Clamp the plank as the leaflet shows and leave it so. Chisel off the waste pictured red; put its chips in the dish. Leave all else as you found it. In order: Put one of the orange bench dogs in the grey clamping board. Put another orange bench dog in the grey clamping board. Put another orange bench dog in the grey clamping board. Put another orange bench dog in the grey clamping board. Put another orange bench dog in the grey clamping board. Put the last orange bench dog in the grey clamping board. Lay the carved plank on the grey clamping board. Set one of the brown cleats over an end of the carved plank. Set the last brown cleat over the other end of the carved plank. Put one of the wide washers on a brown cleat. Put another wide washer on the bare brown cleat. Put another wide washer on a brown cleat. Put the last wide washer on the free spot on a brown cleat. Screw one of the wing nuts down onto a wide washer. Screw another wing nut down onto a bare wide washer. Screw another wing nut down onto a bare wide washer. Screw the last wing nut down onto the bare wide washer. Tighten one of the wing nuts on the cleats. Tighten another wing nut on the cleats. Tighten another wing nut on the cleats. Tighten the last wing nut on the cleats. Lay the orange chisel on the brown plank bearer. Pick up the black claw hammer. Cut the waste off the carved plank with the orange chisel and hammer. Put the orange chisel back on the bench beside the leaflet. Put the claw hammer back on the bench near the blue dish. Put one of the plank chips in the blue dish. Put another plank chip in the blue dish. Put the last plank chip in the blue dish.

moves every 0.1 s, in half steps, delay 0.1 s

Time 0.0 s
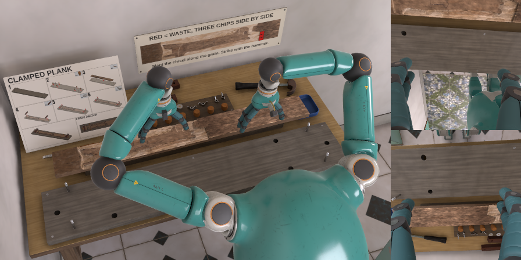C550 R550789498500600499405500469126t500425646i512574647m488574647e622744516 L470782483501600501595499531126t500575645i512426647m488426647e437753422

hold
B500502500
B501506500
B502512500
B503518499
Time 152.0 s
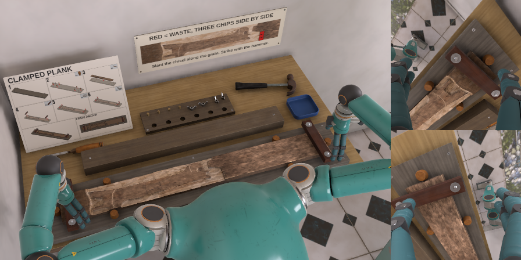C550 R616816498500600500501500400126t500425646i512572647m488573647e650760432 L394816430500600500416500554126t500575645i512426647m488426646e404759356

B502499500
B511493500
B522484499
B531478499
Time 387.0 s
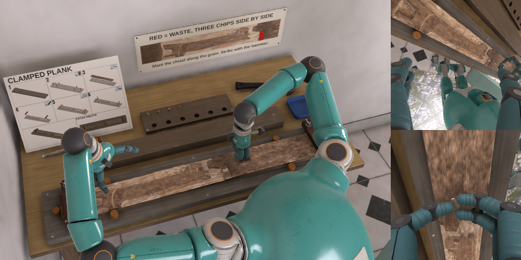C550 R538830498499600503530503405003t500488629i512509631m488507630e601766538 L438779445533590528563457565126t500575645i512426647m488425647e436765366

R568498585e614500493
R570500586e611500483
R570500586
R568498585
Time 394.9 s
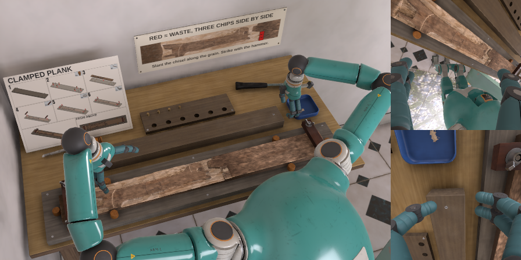C550 R580829546499600503530504405055t500464634i512535636m488536636e651768522 L438779445533590528563457565126t500575645i512426647m488425647e436765366

R418502425e440502542
R418502425e432502543
R420498426
R421502424
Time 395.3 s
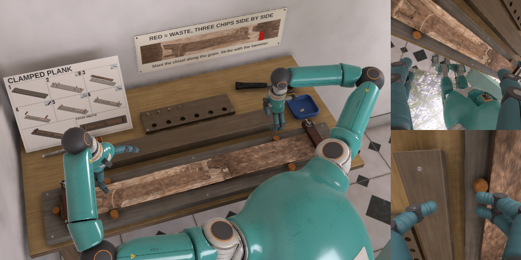C550 R563829529499600503530503405055t500464634i512535636m488535636e636770531 L438779445533590528563457565126t500575645i512426647m488425647e436764366

R419500423
R419500423e392504531
R419500423e391496522
R421502424502500501500
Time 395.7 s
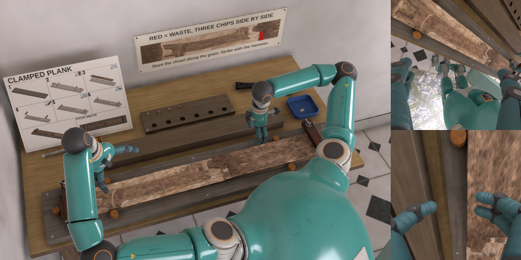C550 R546829513499600503530503405055t500464634i512535636m488536636e613771538 L438780445533590528563457565126t500575645i512426647m488425647e436765366

R421502424
R424500424
R426500421
R446506415e401494479
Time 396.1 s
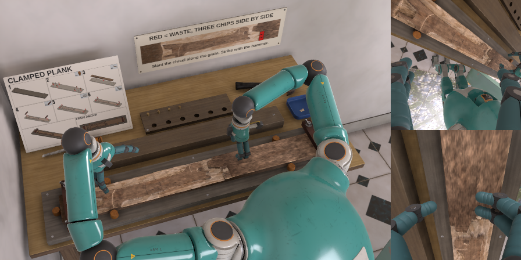C550 R529830496499600504530504405055t500464634i512535636m488536636e587771538 L438779445533590528563457565126t500575645i512426647m488425647e436765366

R471512410e421490478
R496512425e445496482
R508510450
R506504473
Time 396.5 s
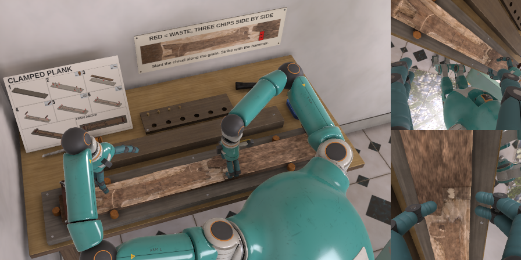C550 R525832479499600504530504405055t500464634i512535636m488536636e574770533 L438779445533590528563457565126t500575645i512426647m488425647e436764366

hold
hold
hold
R499518504
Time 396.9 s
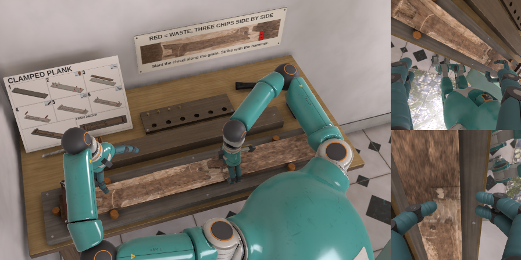C550 R525832477499600503530504405055t500464634i512535636m488536636e573770533 L438779445533590528563457565126t500575645i512426647m488425647e436764366

R497534508
R497538508
R499532504499502502500
R500522500
